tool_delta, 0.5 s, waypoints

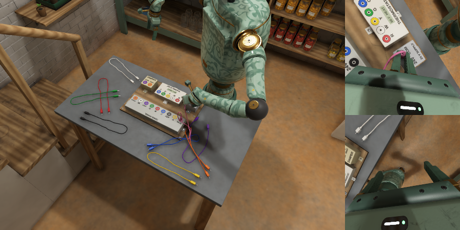R -130 996 1347, -20 98 -6, -32 -1 95, 110. L 98 1111 897, -14 82 56, 97 -1 25, 11. Base. Camera 1195, 0 81 58, 100 0 0

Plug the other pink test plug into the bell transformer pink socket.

R500500500 L495500507500500500489 B500500500
